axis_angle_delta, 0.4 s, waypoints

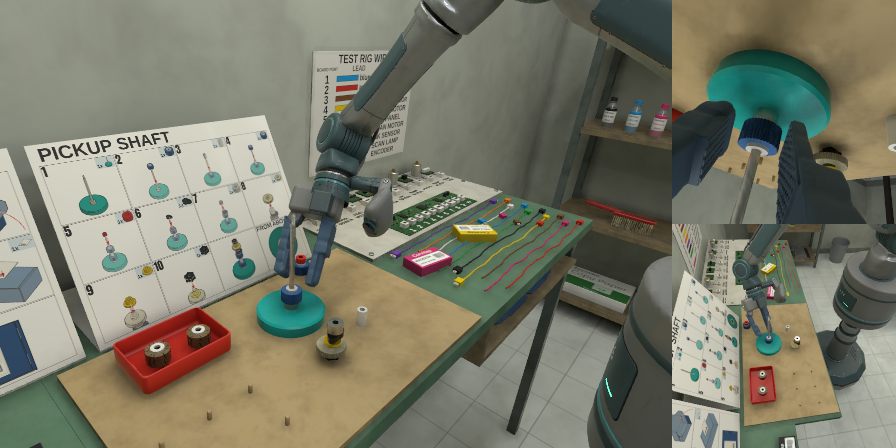R 613 99 867, -14 62 -77, -97 -23 0, 35. Base. Camera 283 630 1248, 43 -80 -41, -87 -50 6

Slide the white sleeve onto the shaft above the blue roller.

position: -3.8 -1.6 1.0; rotation: -0.88 0.41 0.23 0.1; gripper: 3.1
base: 0.0 0.0 0.0
